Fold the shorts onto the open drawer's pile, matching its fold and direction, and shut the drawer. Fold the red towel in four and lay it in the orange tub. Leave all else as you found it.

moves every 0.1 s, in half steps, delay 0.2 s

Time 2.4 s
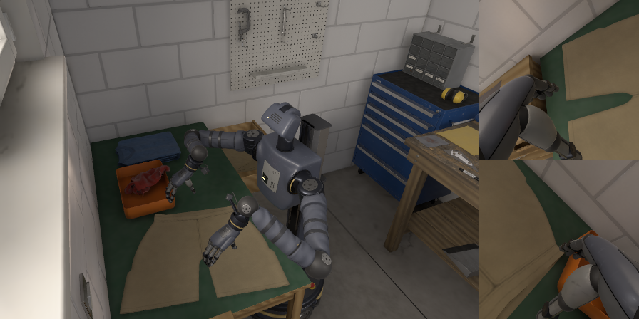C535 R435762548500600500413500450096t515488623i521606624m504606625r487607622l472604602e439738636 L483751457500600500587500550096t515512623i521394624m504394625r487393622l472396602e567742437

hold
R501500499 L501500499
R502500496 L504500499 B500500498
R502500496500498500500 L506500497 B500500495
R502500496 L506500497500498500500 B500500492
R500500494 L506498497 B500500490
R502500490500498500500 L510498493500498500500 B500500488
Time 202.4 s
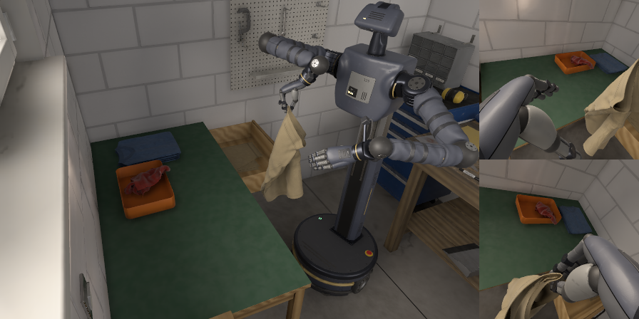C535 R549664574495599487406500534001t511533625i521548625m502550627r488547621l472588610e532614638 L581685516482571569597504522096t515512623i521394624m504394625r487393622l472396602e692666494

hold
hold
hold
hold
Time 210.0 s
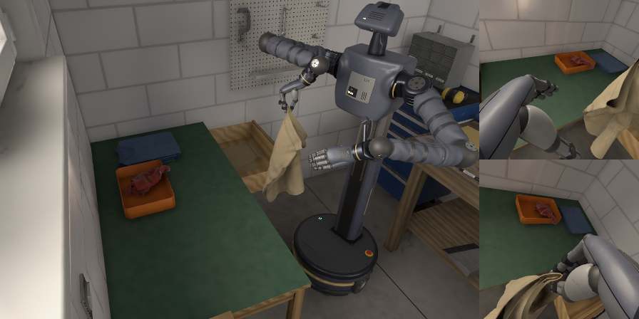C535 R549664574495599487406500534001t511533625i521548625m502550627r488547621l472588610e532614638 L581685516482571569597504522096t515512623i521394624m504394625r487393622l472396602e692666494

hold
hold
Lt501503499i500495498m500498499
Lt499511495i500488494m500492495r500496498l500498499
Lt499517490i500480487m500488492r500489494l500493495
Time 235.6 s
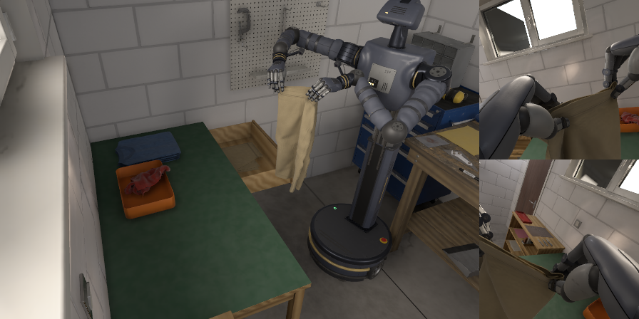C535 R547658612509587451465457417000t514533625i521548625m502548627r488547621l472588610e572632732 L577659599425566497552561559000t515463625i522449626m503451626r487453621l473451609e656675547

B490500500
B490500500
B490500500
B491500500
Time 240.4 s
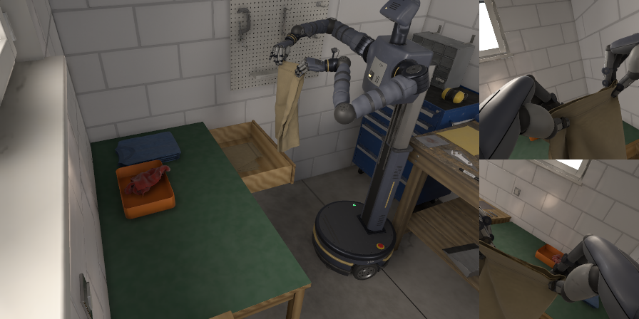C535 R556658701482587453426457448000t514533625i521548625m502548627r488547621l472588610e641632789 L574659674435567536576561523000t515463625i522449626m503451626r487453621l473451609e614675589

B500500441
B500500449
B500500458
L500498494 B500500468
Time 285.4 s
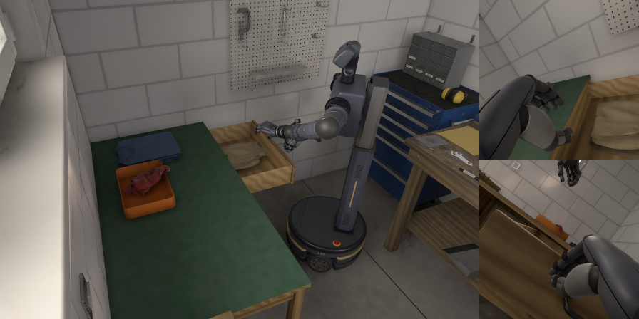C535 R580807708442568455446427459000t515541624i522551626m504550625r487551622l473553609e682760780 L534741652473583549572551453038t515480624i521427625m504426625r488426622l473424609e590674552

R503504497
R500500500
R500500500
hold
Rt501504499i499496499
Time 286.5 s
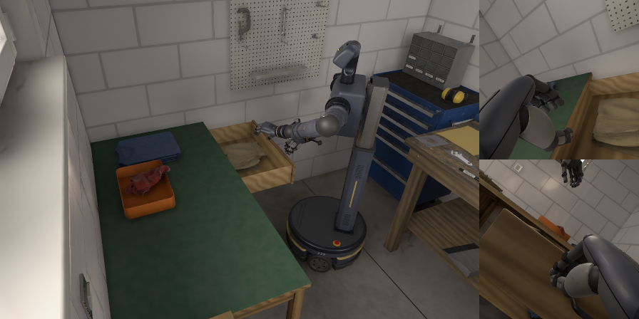C535 R581809706441567455447426459000t515541624i521551626m504550625r487551622l473553609e682762777 L534741650473584548573550453038t515480624i521427625m504426625r488426622l473424609e590671553

R503500506500502500500 L500500494 B500500509
R504500507 L500500494 B500500510
R504498507499504501500 L500500494501498499500 B500500511
R504498510 L500500494 B500500513
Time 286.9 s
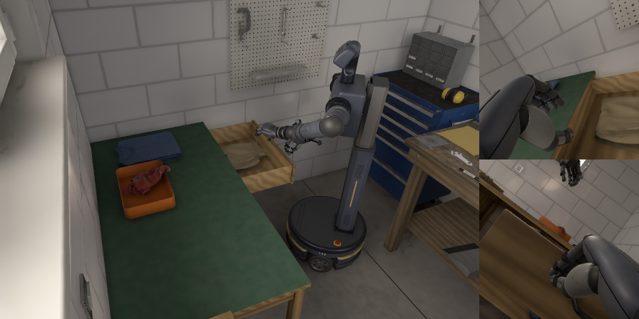C535 R581809705442567454447426458000t515541624i521551626m504550625r487551622l473553609e681761777 L534741647472584547574550456038t515480624i521427625m504426625r488426622l473424609e594671551

R504500510500504500500 L500500494 B500500514
R504500513500506500500 L500500494 B500500515
R507500513500506500500 L502500496 B500500516
R508500512500506500500 L502500496500498500500 B500500517
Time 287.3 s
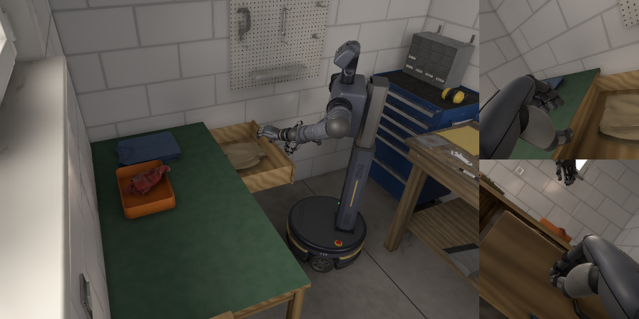C535 R580808705442567453448426458000t515541624i521551626m504550625r487551622l473553609e679761778 L535741641470583546576550459038t515480624i521427625m504426625r488426622l473424609e600671549

R508500514500506500500 L502500496 B500500518
R509500516500506500500 L502500496 B500500519
R507500519500508500500 L502500496 B500500520
R508500517500508500500 L502500496 B500500521
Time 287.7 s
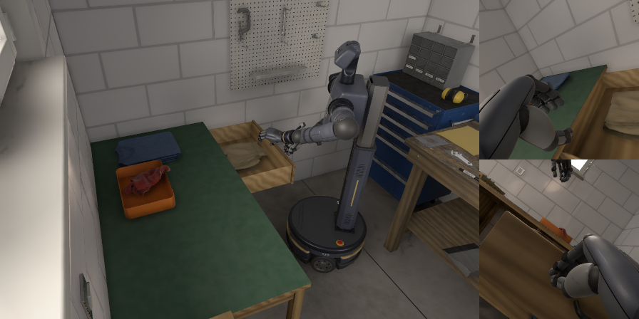C535 R580808704442567453448426458000t515541624i521551626m504550625r487551622l473553609e678760778 L537741634467583544579550464038t515480624i521427625m504426625r488426622l473424609e607671546

R509500519500508500500 B500500522
R509500519500508500500 L500500497500498500500 B500500523
R509500519500508500500 L500500497 B500500523
R509500521500508500500 L500500497 B500500523
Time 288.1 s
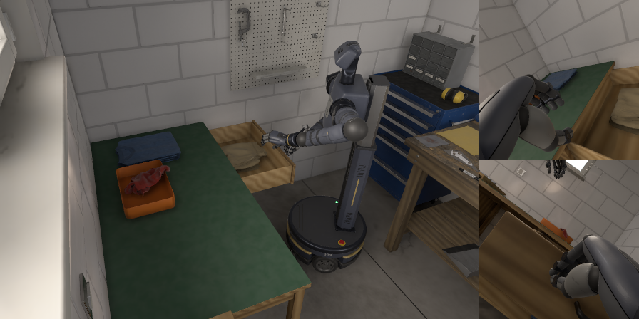C535 R580808704443567453448426458000t515541624i521551626m504550625r487551622l473553609e677758778 L540741626465583542581550469038t515480624i521427625m504426625r488426622l473424609e616671544

R511500523500510500500 L500500497 B500500524
R511500523500510500500 B500500525
R511500523500510500500 L501500499 B500500525
R511500523500510500500 L501500499 B500500525
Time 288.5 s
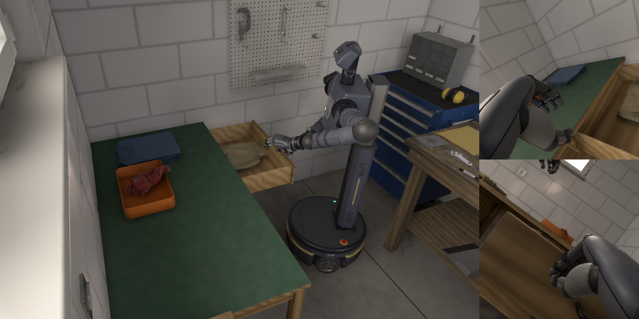C535 R580808703443567452448426457000t515541624i521551626m504550625r487551622l473553609e675756778 L544741618461583539583550475038t515480624i521427625m504426625r488426622l473424609e625670541

R511500523500510500500i500498499 B500500525
R512500524501510501500 B500500525
R512500524501510501500 L501500499 B500500525
R511500523500510500500 B500500525
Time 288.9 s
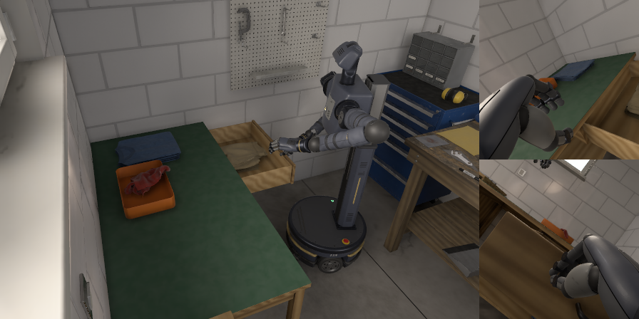C535 R580808703443567452448426457000t515541624i521551626m504550625r487551622l473553609e673754778 L549741610458583536585550482038t515480624i521427625m504426625r488426622l473424609e636670540

R509500524500510500500 B500500526
R512500524500510500500 B500500525
R512500524500510500500 B500500525
R511500523500510500500i499497499 L499500501 B500500524
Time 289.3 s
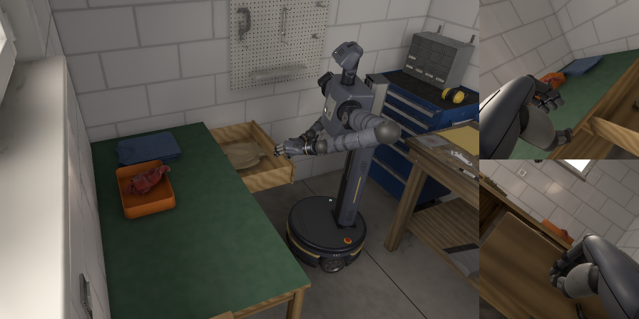C535 R580808703443567452449426457000t515542624i522552626m504550625r487551622l473553609e671752777 L554741602456583533586550488038t515480624i521427625m504426625r488426622l473424609e646670539

R511500523500510500500 B500500524
R511500523500510500500 L499500501 B500500523
R511500523500510500500 B500500523
R511500523500510500500 L500498503 B500500522
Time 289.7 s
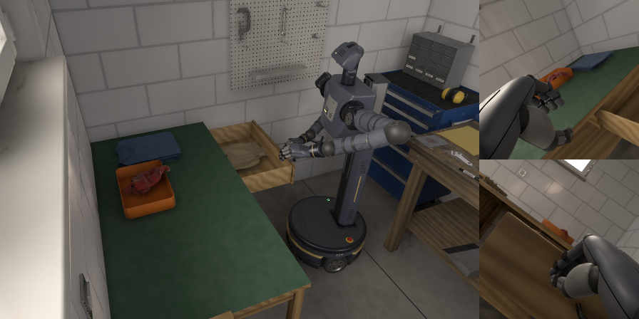C535 R580808703443567452449426457000t515542624i521552626m504550625r487551622l473553609e669749777 L559741595454583530586550494038t515480624i521427625m504426625r488426622l473424609e656670539

R511500523500508500500 B500500521
R509500521500508500500 L497500503 B500500520
R509502521500508500500 L497500503 B500500520
R508502520500508500500 L497500503 B500500519
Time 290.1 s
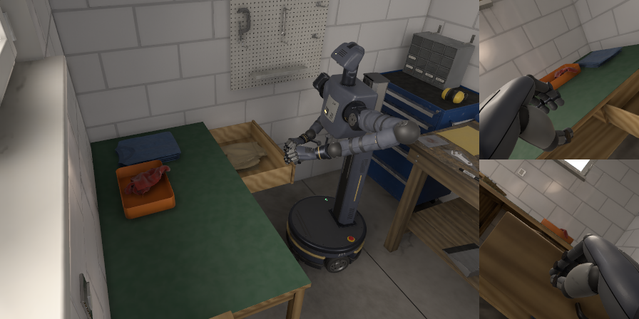C535 R580808703443567452449426457000t515542624i521552626m504550625r487551622l473553609e667746776 L564741590452583527587550500038t515480624i521427625m504426625r488426622l473424609e664670539

R509500519500508500500 L498500504500502500500 B500500518
R508500517500508500500 L498500504 B500500516
R508500517500508500500 L497500503 B500500515
R508500517500508500500 L497500503 B500500514
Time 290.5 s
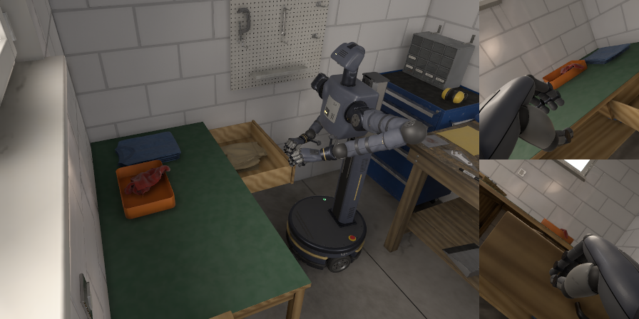C535 R580808704443567452449426457000t515542624i521552626m504550625r487551622l473553609e666744775 L569741585451583524586550504038t515480624i521427625m504426625r488426622l473424609e671671540

R507500516500506500500 L497498503 B500500513
R507500513500506500500 L498500504 B500500512
R505500511 L497500506499502499500 B500500511
R505500511500504500500 L496500504 B500500509
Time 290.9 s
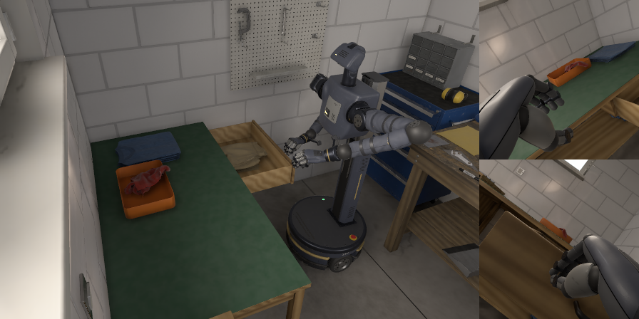C535 R580808704442567453448426458000t515542624i521552626m504550625r487551622l473553609e665742774 L572741582450583522586550508038t515480624i521427625m504426625r488426622l473424609e676671540

R504500510500504500500 L496498504 B500500507
R505500509500504500500 L497500506 B500500506
R504500507500504500500 L497500506 B500500505
R503500506 L496500504500502500500 B500500504
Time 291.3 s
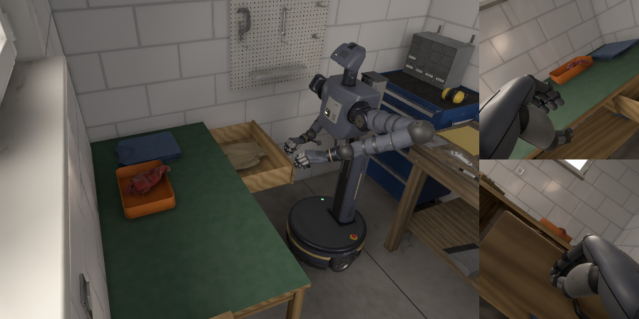C535 R580808705442567453448426458000t515542624i521552626m504550625r487551622l473553609e664741774 L574741581450584521586550509038t515480624i521427625m504426625r488426622l473424609e678671541

R501500504500502500500 L496498504
R501500504 L496500504
R501500504500502500500 L497500506
R501500504 L498500504499502501500
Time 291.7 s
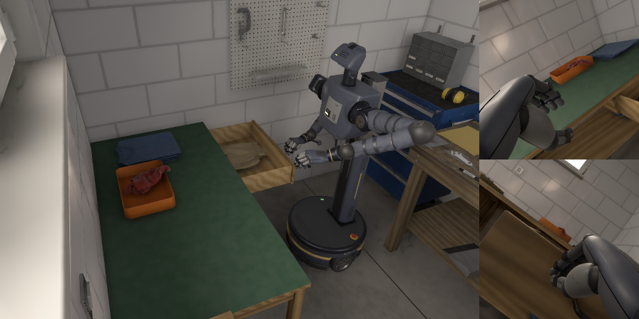C535 R581808705442567454447426459000t515542624i521552626m504550625r487551622l473553609e665740773 L574741581450584521586550509038t515480624i521427625m504426625r488426622l473424609e679671540

L499498501
hold
hold
R486500494
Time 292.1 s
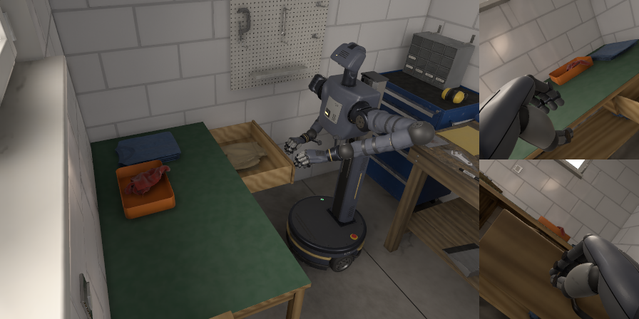C535 R581809706441567454447426459000t515542624i521552626m504550625r487551622l473553609e665740773 L574741582449584521586550508038t515480624i521427625m504426625r488426622l473424609e678672540

R473502489499502501500
R466502488
R471502489499502501500
R473500489
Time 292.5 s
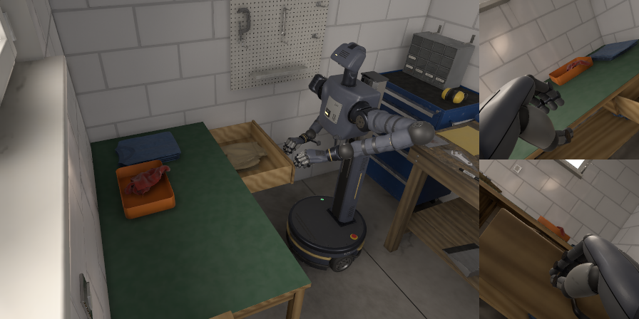C535 R578809705441566454447425460000t515542624i521552626m504550625r487551622l473553609e664742773 L574741582449584521586550508038t515480624i521427625m504426625r488426622l473424609e678672540

R476502489500502500500
R478502491500502503500
R479502492500502503500
R478502491500502500500
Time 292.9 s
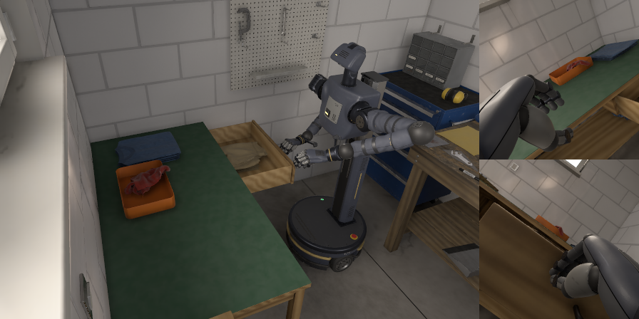C535 R573809703440566455447425461000t515541624i521552626m504549624r488549621l473553609e662746771 L574741582449584521586550508038t515480624i521427625m504426625r488426622l473424609e678672540

R478502491500502500500t501504499
R479502492i500497499
R476502492499502501500
R471504489499502501500
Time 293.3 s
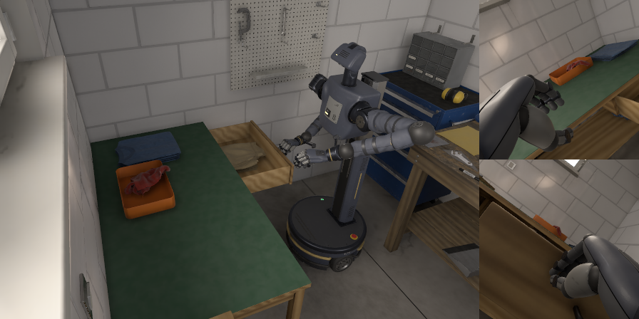C535 R569809701438565456448424462000t515541624i521551626m504548624r488549621l473553609e661748769 L574741582449584521586550508038t515480624i521427625m504426625r488426622l473424609e678672540

R465504486499502501500
R458504485499502501500
R454506483497504503500
R450506482
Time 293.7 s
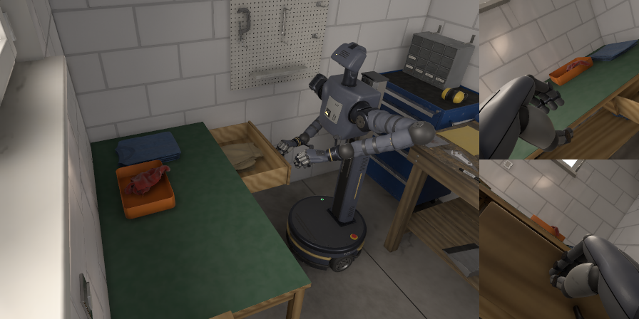C535 R565809699436563456448422464000t515541624i521551626m504548623r488549621l473553609e659752767 L574741582449584521586550508038t515480624i521427625m504426625r488426622l473424609e678672540

R447506479499504501500
R443506477497504503500
R440506477
R438506476499502501500
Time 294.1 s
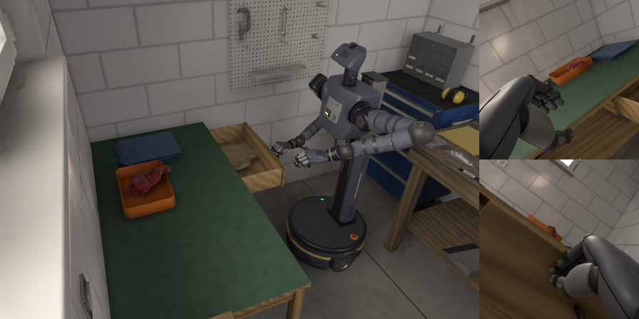C535 R556810695434561456449421467000t515541624i521551626m504548623r488549621l473553609e655758763 L574741582449584521586550508038t515480624i521427625m504426625r488426622l473424609e678672540

R438506476500504503500
R438506476498504504500
R437506477r500501500
R437506477499502501500
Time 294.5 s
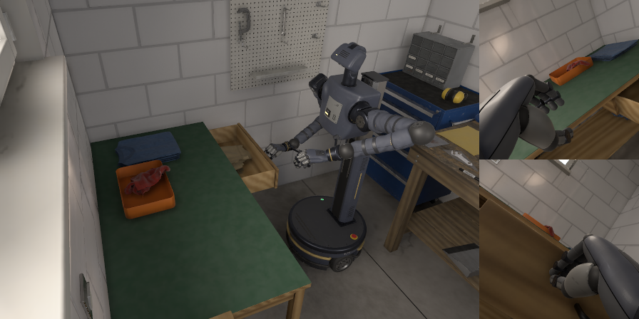C535 R544810691431558457451419469000t515541624i521551626m504547623r488550622l473553609e648765757 L574741582449584521586550508038t515480624i521427625m504426625r488426622l473424609e678672540

R438506476499504501500t500504499
R440506477497506503500
R438506476497506503500
R437506474498506504500
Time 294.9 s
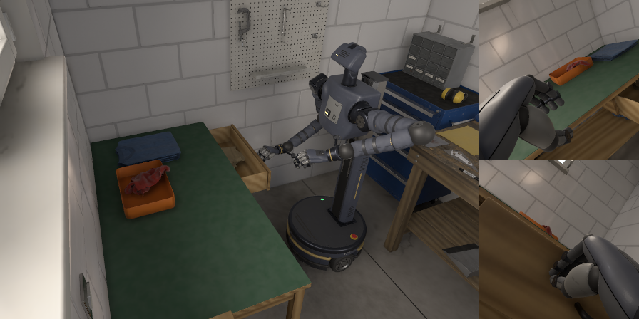C535 R533811686429556458452417471000t515541624i521550625m504548624r488550621l473553609e639771751 L574741582449584521586550508038t515480624i521427625m504426625r488426622l473424609e678672540

R434506474498506504500t500504498
R434506474497506503500
R436504475497506503500t500503499i500499500
R438504476498506504500
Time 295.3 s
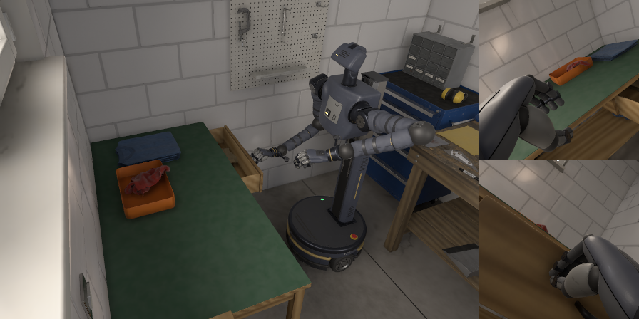C535 R521811681425552460454415475000t515541624i521550625m504548624r488550622l473553609e631776743 L574741582449584521586550508038t515480624i521427625m504426625r488426622l473424609e678672540

R443506477497506506500
R448506480497506506500i500501500
R454506483498506504500
R458504485500504503500
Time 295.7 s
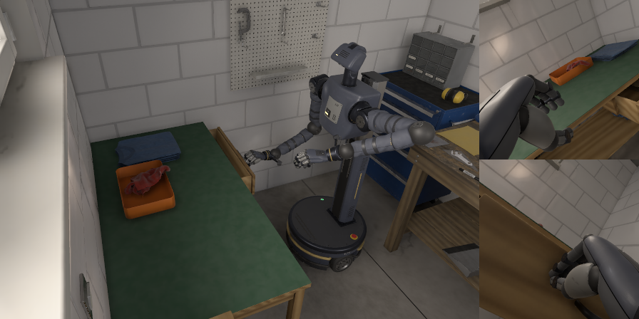C535 R509811676422549462456413479000t514539624i521548625m504549624r488551622l473553609e621779735 L574741582449584521586550508038t515480624i521427625m504426625r488426622l473424609e678672540

R464504488t501504498
R468504489500504500500
R471504489499504501500
R473504492
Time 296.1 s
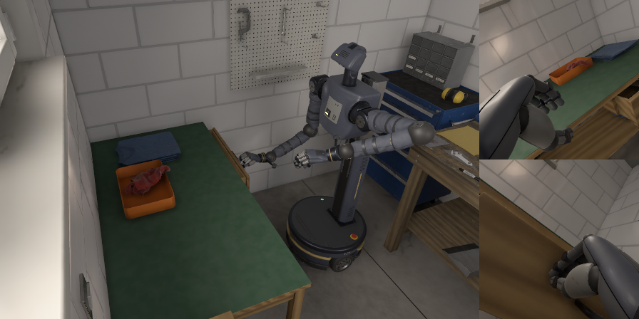C535 R502812673420546463458411481000t514540624i521549625m504549624r488551622l473553609e614780729 L574741582449584521586550508038t515480624i521427625m504426625r488426622l473424609e678672540

R478504494t501503499i501502500
R485504495
hold
Ri500502501
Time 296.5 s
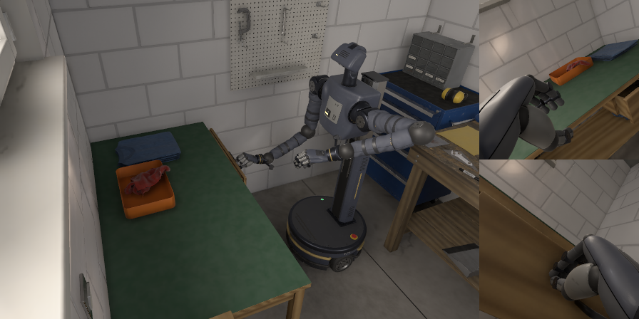C535 R497812671419546464458411482000t514539623i521548624m504549624r488551622l473553609e610780726 L574741582449584521586550508038t515480624i521427625m504426625r488426622l473424609e678672540

Rt500503499
hold
R489504497501502501500
R482504495
R476504492
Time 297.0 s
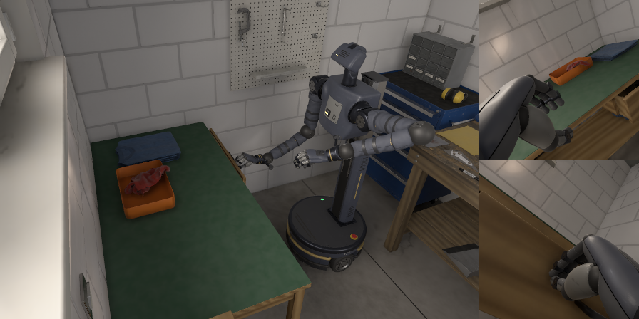C535 R497812671419545464458411482000t514539623i521548624m504549624r488551622l473553609e610780726 L574741582449584521586550508038t515480624i521427625m504426625r488426622l473424609e678672540

R471504489499500501500
R468504489499502501500
R468504489499502501500
R468504489
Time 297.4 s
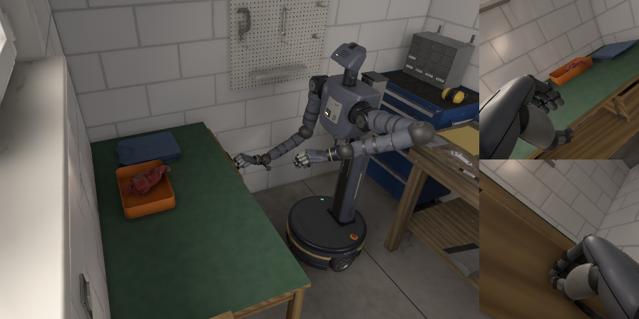C535 R493812669418544464460410482000t514539623i521548624m504549624r488551622l473553609e606780724 L574741582449584521586550508038t515480624i521427625m504426625r488426622l473424609e678672540

R468504489
R468504489499502501500
R468504489
R475502491
